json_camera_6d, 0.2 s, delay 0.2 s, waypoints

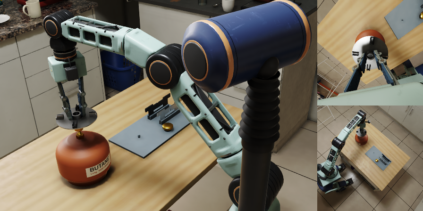R -257 17 1263, 5 86 51, 89 -27 36, 29. Base. Camera 894, -4 -86 -51
{"arm": {"position": [-0.257, 0.017, 1.263], "rotation": [-0.446, -0.436, 0.782, 0.894, -0.266, 0.361], "gripper": 0.029}, "base": [0.000, 0.000, 0.000]}

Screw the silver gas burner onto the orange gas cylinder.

{"arm": {"position": [-0.255, 0.017, 1.265], "rotation": [-0.443, -0.438, 0.782, 0.895, -0.261, 0.361], "gripper": 0.000}, "base": [0.000, 0.000, 0.000]}
